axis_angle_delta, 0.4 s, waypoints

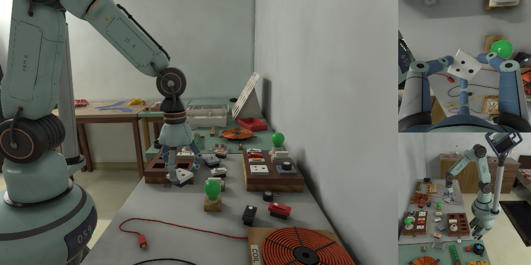R 356 48 117, 0 -1 -100, 84 -54 0, 54, tips 0 -32 145, 33 17 146, -33 17 146. Base. Camera 498 -531 416, -13 95 -29, 99 12 -5

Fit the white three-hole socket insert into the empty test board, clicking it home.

position: -5.5 8.3 0.0; rotation: 0.03 0.01 1.00 16.9; gripper: 4.0; thumb: 0.0 0.6 -0.2; index: -1.6 -0.4 -0.4; middle: 1.6 -0.4 -0.4
